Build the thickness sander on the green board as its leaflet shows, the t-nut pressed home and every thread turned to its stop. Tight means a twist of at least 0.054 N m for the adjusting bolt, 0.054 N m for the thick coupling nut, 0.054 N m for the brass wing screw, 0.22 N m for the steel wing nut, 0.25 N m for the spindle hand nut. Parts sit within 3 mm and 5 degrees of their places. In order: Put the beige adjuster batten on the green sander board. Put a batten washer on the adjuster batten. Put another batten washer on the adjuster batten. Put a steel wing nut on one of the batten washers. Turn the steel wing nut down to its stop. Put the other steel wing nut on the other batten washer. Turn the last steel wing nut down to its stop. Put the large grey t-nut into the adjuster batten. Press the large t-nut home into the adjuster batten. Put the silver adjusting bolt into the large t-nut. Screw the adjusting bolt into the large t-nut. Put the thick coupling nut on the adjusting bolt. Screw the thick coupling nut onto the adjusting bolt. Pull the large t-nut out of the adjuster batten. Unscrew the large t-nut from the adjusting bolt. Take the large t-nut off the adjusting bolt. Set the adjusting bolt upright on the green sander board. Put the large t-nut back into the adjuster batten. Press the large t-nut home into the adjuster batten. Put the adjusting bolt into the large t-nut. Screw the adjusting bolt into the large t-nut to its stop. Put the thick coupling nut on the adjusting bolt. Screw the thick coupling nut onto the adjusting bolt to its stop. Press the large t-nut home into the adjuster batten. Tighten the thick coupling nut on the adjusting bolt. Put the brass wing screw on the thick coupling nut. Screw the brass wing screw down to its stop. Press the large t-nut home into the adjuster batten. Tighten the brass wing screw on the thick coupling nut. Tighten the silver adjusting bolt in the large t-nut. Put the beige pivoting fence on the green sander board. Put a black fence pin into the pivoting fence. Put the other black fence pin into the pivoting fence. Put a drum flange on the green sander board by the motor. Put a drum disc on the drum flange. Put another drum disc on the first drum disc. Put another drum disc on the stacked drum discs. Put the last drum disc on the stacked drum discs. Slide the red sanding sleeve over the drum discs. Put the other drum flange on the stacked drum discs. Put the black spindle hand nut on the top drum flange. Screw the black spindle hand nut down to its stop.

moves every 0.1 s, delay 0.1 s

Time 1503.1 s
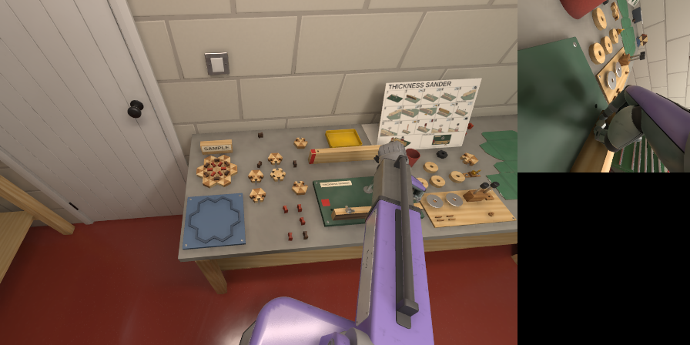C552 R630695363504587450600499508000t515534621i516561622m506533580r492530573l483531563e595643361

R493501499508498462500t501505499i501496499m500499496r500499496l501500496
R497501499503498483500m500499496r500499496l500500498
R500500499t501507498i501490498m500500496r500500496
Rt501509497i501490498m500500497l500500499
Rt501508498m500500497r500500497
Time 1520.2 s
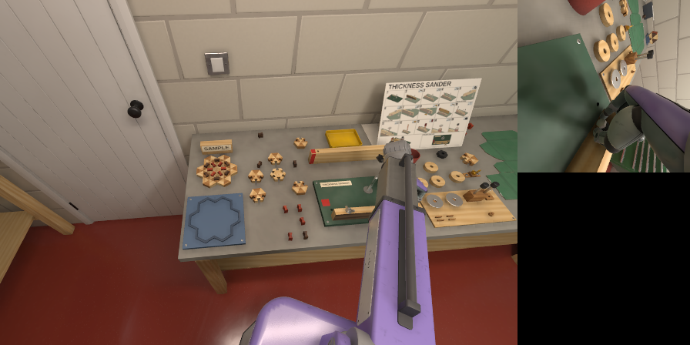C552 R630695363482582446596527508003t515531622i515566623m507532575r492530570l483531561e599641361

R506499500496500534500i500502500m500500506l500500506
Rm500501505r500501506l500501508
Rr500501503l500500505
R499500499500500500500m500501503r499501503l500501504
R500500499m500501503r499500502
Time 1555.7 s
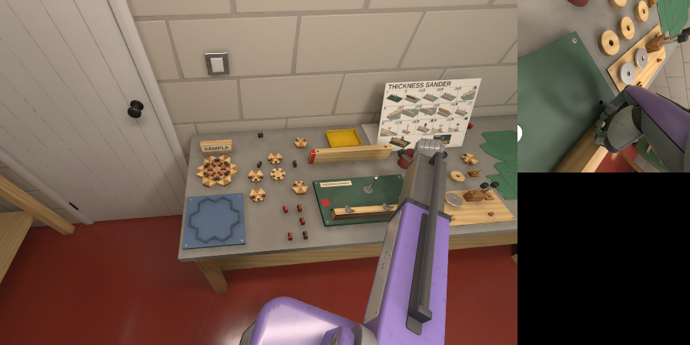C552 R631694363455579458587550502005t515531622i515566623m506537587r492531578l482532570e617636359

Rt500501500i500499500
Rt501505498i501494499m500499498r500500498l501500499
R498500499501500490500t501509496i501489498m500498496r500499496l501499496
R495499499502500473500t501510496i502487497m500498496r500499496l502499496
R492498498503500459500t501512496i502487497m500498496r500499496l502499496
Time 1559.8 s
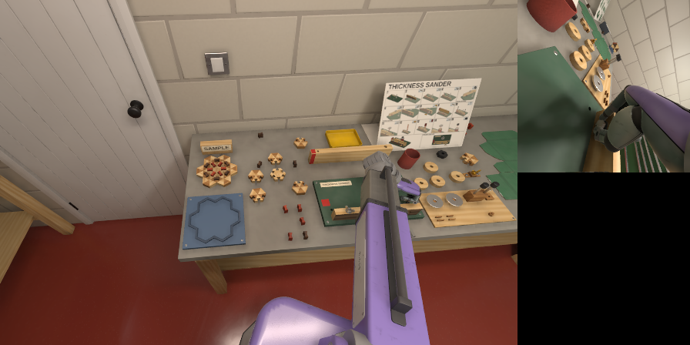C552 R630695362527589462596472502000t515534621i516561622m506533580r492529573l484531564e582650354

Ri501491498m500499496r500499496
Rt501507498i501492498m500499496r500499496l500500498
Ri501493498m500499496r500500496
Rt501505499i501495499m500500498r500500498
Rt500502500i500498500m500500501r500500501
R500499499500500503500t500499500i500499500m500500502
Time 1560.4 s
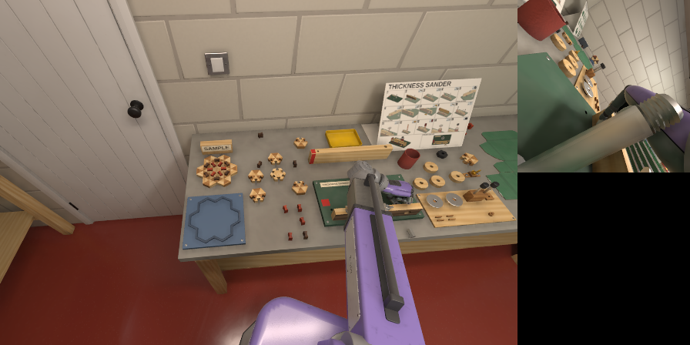C552 R630695362543583464589454502000t515534621i516562622m507531573r492528567l483530558e576657353

R503498499499500516500i499500500m500500502
R506498499498500531500i500499500
R507498500497500539500t500499500i500501500
R507498500497500542500t500497500i500503501
R507498500497500542500t500494500i499506501m500501503r500501503l500500502
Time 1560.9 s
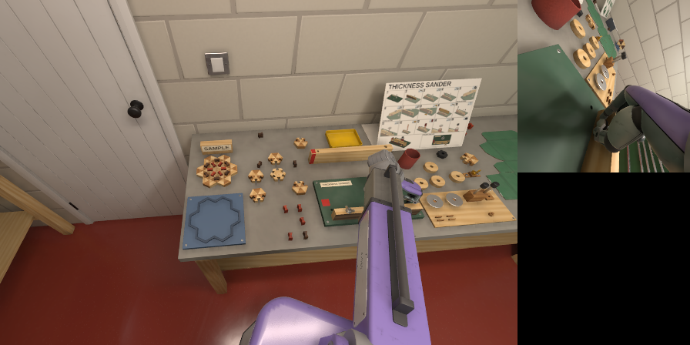C552 R630695362506592461600494503001t515532621i515564623m507532576r492528569l484530559e587645354

R507499500498500539500i499506500m500502505r499502505l499501505
R505499500499500526500i500503500m500502505r499502505l499500505
Rr499502506l499501507
Rt500499501i500499500m500501503l500502507
Rm500501503r500501503l500502506
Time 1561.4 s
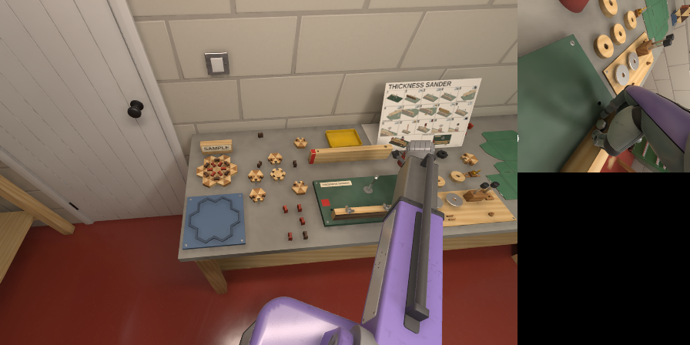C552 R631694362466584459592539503009t515527621i515569623m507534581r491530576l482531566e610636357

Rm500501503l500501502
Rm500501503l500501502
Rm500501503
Rm500502502
Rl500500501
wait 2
R502500499499500508500t500504500i501495500
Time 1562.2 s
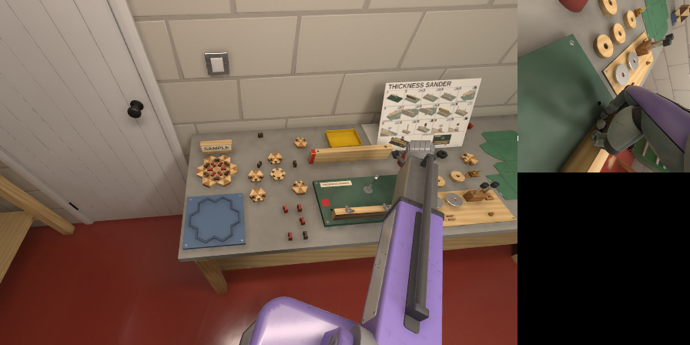C552 R631694362466585459592538503011t515526622i515569623m507537586r491531578l482532570e610636357

R503500498498500515500t500506499i501493499
R503500499499500513500
Rt500501500i500499500
Rt500504499i500496500m500499499r500501499l501500500
R499501499500500497500t501508497i501490498m500498496r500500497l501499497
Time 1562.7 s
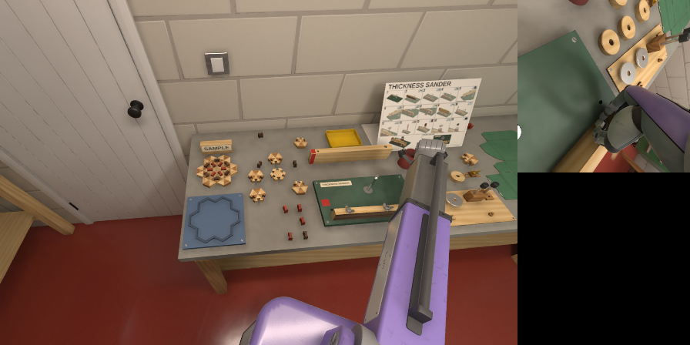C552 R631694362455578457586551502004t515531622i516564622m507537586r492530577l482532570e617636359

R497500499501500482500t501511496i502487497m500498496r500499496l502499496
R493499498503500465500m500498496r500499496l502499496
R491498498504500454500t502512496i502489497m500498496r500499496l502500496
R490499498504499451500m500498496r500499496l501499496
R491501498503499451500m500499496r500499496l501499496
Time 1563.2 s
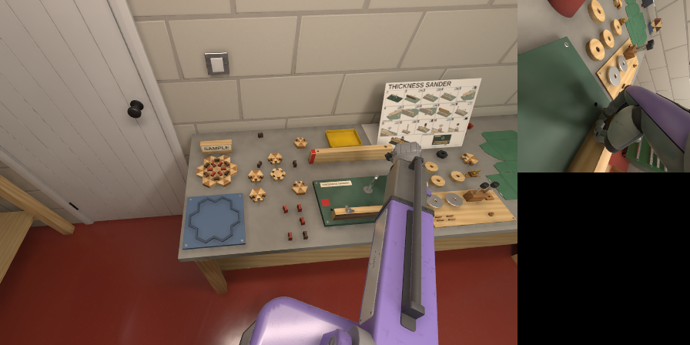C552 R631694362488591460599514502000t515534621i516561622m507534581r492529573l483531565e598639356

R492502499504499454500m500499496r500499496l501499496
R494502500503499469500i501488497m500499496r500499496
Rt501511497m500499496r500499496
Rm500499496r500500496l500501499
R500500499500500499500
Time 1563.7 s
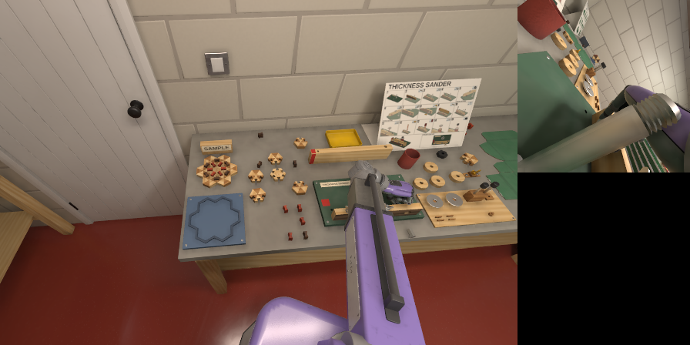C552 R630695362543583464589455502000t515535621i516562622m507532575r492528568l484529559e576656353

Rm500500497l500501499
hold
Rt501505499i501493499m500500499
R501500499500500501500t500499500i500499500m500500501r500500501
R502499499499500510500i500501500
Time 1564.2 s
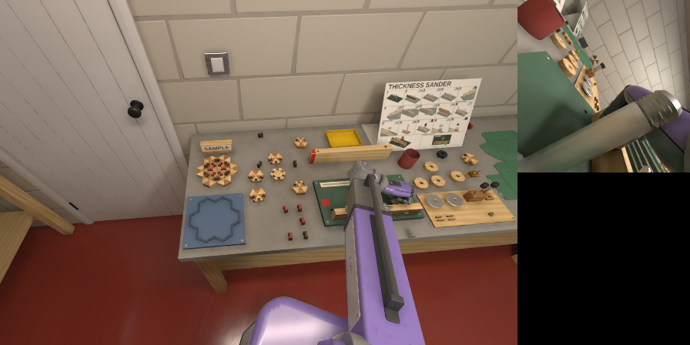C552 R629695362543582464589454502000t515535621i516562622m507532571r492528565l483531557e576657353

R504498499498500524500t500499500
R507498499498500536500i500501500
R507498500497500541500t500499500
R508498500497500542500t500495500i499505501m500500501l500500501
R508499500497501542500t500493500i499506500m500502507r500500503l500499505
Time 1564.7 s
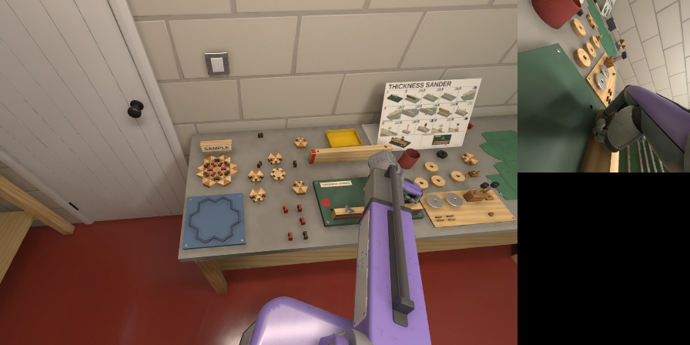C552 R630695362506592461600495503000t515533621i516565623m507532572r492528567l483531557e590643354

R506499500498501533500m500501506l499500508
R503499499499500519500m500501504r499502506l499500506
Ri500501500m500501506r499502505l500501504
Ri500499500r499502505l500502506
R500499499m500501505r499502504
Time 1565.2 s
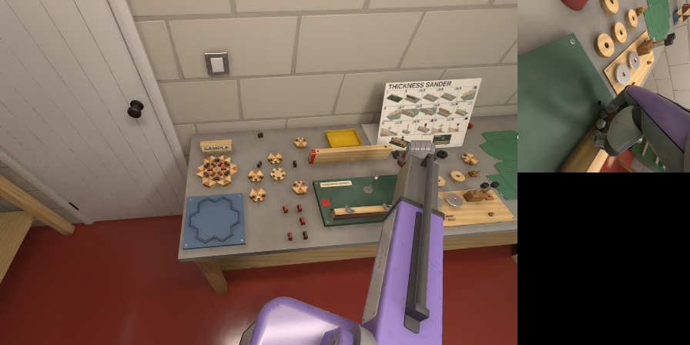C552 R631694362465584458592539503010t515526621i515570623m507533580r492530573l482530564e611636357

R501499499500500501500t500501501i500496500m499503505r500501503l500502505
R502500499499501507500t500504500i500493499l500501503
R502501499499501513500t500504500i501493499
R502500499499500511500t500505500
Ri500502500
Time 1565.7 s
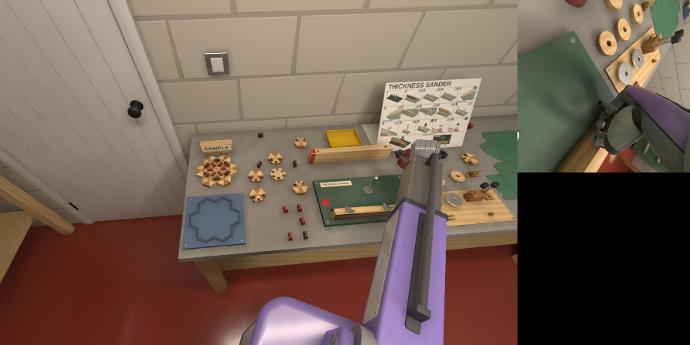C552 R631695362458580457588547502006t515529622i515564622m506536587r492531578l482532570e615636358

Rt500504500i499505500
R499500499501500497500t500502499i499501500m500499499
R497500499502500482500t501506498i501494500m500498496r500500498l501500498
R494499498503500465500t501509496i501489498r500499496l502499496
R492498498503500454500t501510496i501489498m501498496
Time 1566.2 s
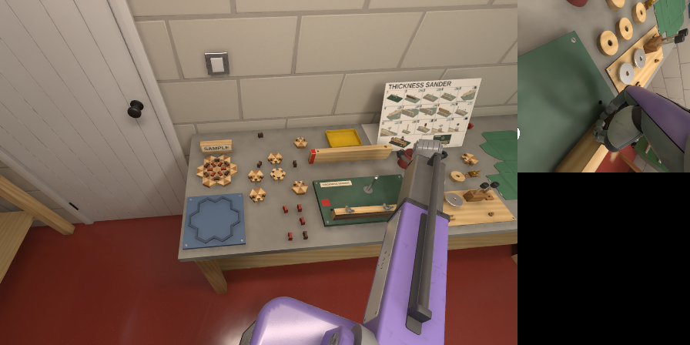C552 R631695362462582458590543502002t515533621i515565622m506536586r492531577l482532570e613636358

R491499498504499451500t501511496i501490498m501498496r500499496l502499496
R491500499504499451500m501498496r500499496l501499496
R492502499504499454500t502513496i502488497m500499496r500499496l501499496
R494501499503499469500m500499496r500499496l501499496
Rm500499496r500499496l501500497
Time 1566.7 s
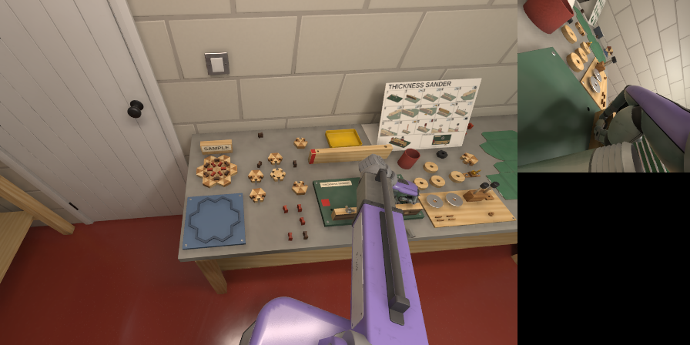C552 R630695362533587463594466503000t515535621i516562622m507533579r492529571l483530563e579652353

R500500499500500497500t501511497i502487497m500499496r500499496l501500497
Rt500507498i501491498m500499496r500499496
Rt500504499i500495499m500500497r499500497l500501499
Rt500502499i500498499m500500499r500500499
Rt500501500i501500500m500500502r500500502l500500501
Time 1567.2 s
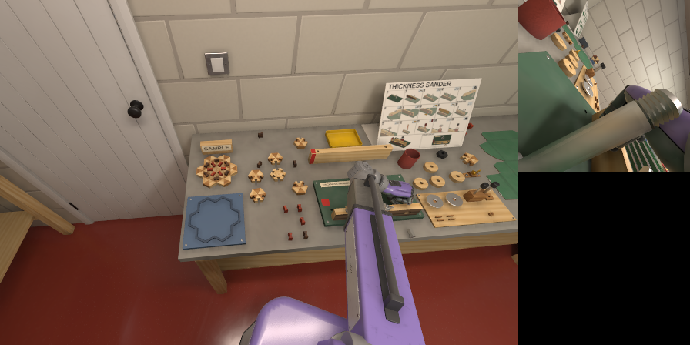C552 R629695362543582464589455503000t515535621i516563622m507532573r492528566l483530558e576657353

R502499500499500509500t500500499i500501500r500500502
R504498500498500524500
R507497499498500536500t500499500
R507497499498501542500t500499500i500501500
R508498500497501542500t500494500i499505500m500500501l500500501
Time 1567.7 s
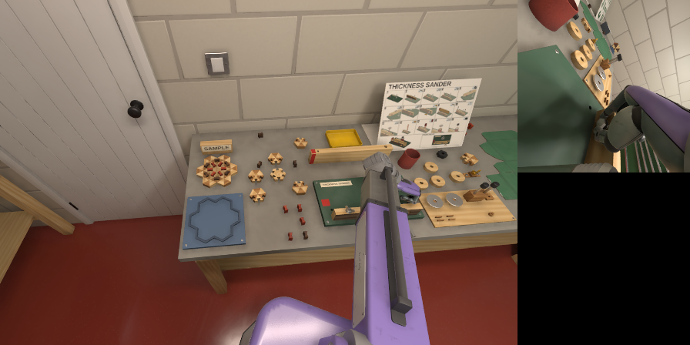C552 R630695362513591461599488503000t515533621i516564623m507532575r492528568l483530559e585647354

R508500500497500542500t500492500i499506500m500501503r500502505l500501506
R506500500498500533500t500494500r499502505l500501505
R503499499499500519500t500497501m499503506r499501504l499502506
Rm499503506r499501503l499501506
Ri500499500r500501503l499501506
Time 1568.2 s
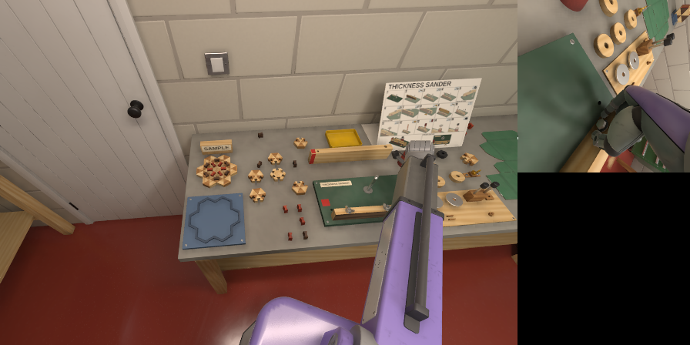C552 R630695362465584458592539503011t515526622i515570623m506534581r491530574l482531565e610637357

R500499499m500501503
Ri500498500m500501503r500501502
hold
R501500499500500504500t500504500m500501502
R502500499499500511500t500505500i500497500
R503500499499500513500t500505500i500494500
Rt500505500i500497500
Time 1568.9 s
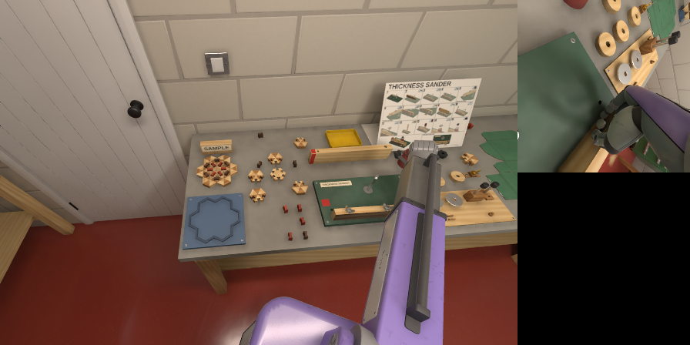C552 R631695362460581458589545502008t515529622i515568623m506536586r491531578l481532570e614636358

Ri500496500
Rt500501500i500499500
R498500499501500491500t501504498i501494499m500499499r500501499l501500499
R495500499502500473500t501509496i502489498m500498496r500499497l502499496
R492499498503500459500t501512495i502487497r500499496
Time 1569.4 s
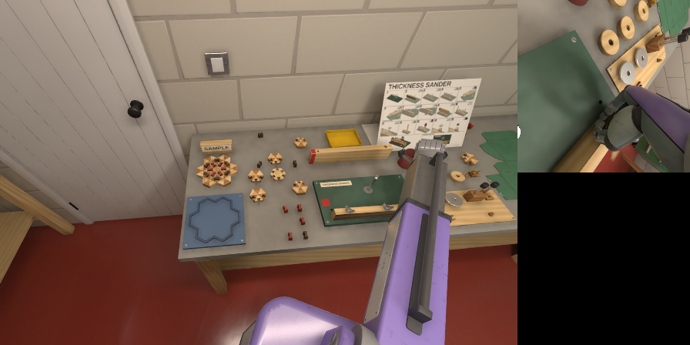C552 R631694362458580458588547502002t515533622i516564622m506536586r492531577l481532570e615636358

R491499498504500452500i501490498m500498496r500499496l502500496
R491500498504499451500t502513496i502487497m500498496r500499496l502500496
R491501499504499450500m500499496r500499496l501500496
R493502499503499461500m500499496r500499496l501499496
R496501500502499479500t500508498i500493498m501499496r500499496l500499496
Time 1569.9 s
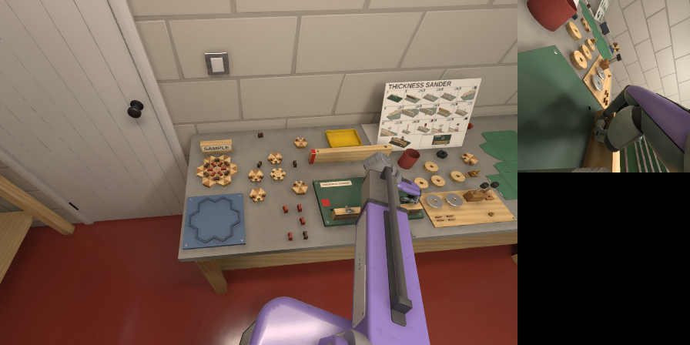C552 R630695362527589462596472503000t515534621i516561622m506533580r492529572l484531563e582650354

Rt500502500i499498500m501499496r500499496l500500497
Rt500499500i499501500m500500499r500501498l500501502
Rt501500500m500502504r499502503l500501506
Rt501502500i500498500m500501504r500501502l500500504
R500500499t500501500i500498500m500499500r500499500l500500499
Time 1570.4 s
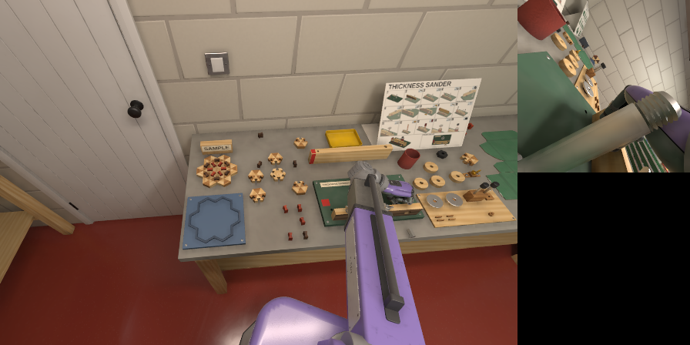C552 R630695362543583464589455503000t515533622i516564622m507533577r492529570l483531561e576656353

R500499499500500503500t499500500i500499500m500499497r500499498
R503498499499500516500t500499500r500499498
R506498499497501530500t500498500i500501500r500499498l500500498
R507498499497501539500t500498500
R507498500497500542500t500496500i500503500r500500499
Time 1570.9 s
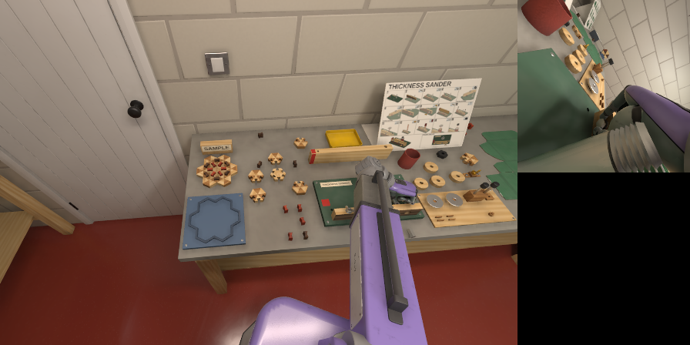C552 R630695362525589462596474503001t515533622i516564622m507533576r492528569l483531560e582650354

R508498500498500542500t500494500i499506500m500501503r500501502l500500503
R507499500498500540500m500500505r500501503l500500506
R505499500498500526500t500497500i499503500m500500506l500501505
R502499499499500511500m499501505r500501503l500502505
Ri500499500r499501503l500501504
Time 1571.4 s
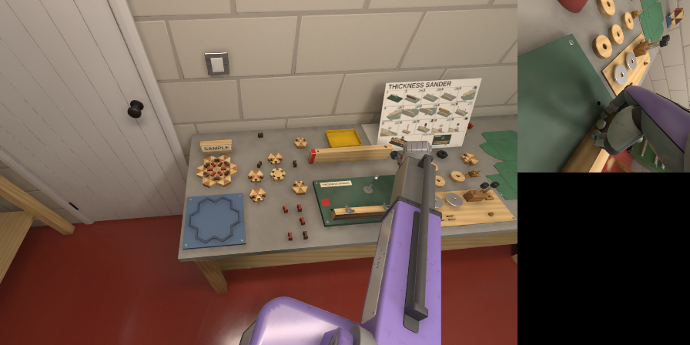C552 R630695362467585458593537503010t515526622i515570623m507533581r492529572l482531564e609637357

Rm500501502r499501503
Rm500501502r500501503l500501502
Rm500501502r500501503l500501502
R500499499500500501500t500502500i500496500m500502502l500501504
R501500499499501508500t500505500i501493499m500502502l500500503
R503501499499501514500t500505500
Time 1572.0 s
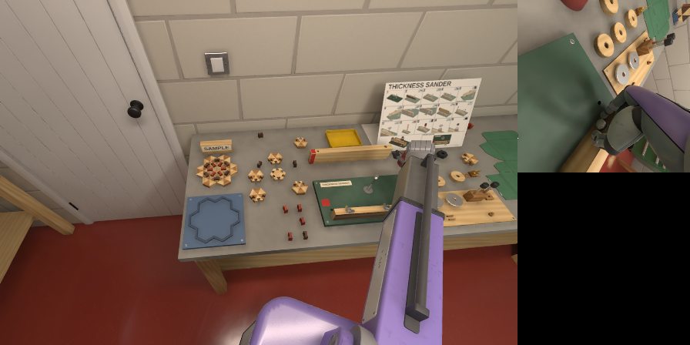C552 R631694362465584458592540503010t515526622i515568623m506535586r492531578l482533569e611636357

R503500499499500511500t500505500
Rt500501499i499502500
Rt500504498i500497499m500499498r499501499l501500499
R499501499501500497500t501508497i501492499m500498496r500500497l501499496
R497500499502500482500t501510497i501489498m500498496r500499496l502499496
